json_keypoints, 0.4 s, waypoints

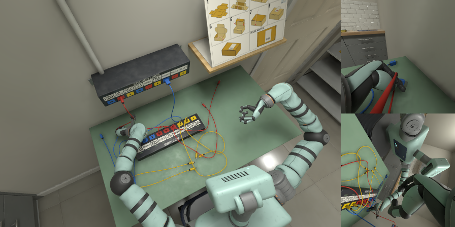R 457 -251 1077, 56 67 -50, -77 64 0, 13, tips 14 21 91, 14 58 92, 5 36 62. L 763 303 849, 68 0 -73, 1 -100 0, 0, tips 5 -46 99, 15 -21 94, 2 -60 112. Base. Camera 249 180 1806, 43 -18 -88, -43 -90 -3
{"right": {"points": [390.6, -330.3, 1136.8, 469.9, -261.1, 1076.8, 444.7, -240.0, 1077.0], "thumb": [14.1, 21.5, 90.6], "index": [14.4, 57.5, 91.8], "middle": [5.5, 36.5, 62.1]}, "left": {"points": [681.7, 303.4, 937.4, 763.5, 293.4, 849.5, 763.4, 313.4, 849.4], "thumb": [4.7, -46.3, 99.3], "index": [15.1, -21.1, 94.1], "middle": [1.9, -59.6, 111.7]}, "base": [0.0, 0.0, 0.000]}

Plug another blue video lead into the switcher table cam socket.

{"right": {"points": [390.7, -328.6, 1136.5, 470.3, -259.8, 1076.5, 444.4, -238.0, 1076.6], "thumb": [14.2, 21.5, 90.6], "index": [14.3, 57.9, 91.6], "middle": [5.5, 36.5, 61.6]}, "left": {"points": [682.4, 301.1, 936.1, 764.3, 291.7, 848.4, 764.2, 311.7, 848.4], "thumb": [18.7, -76.2, 75.8], "index": [13.8, -14.1, 88.2], "middle": [4.9, -23.3, 92.8]}, "base": [-0.3, 0.4, 0.000]}
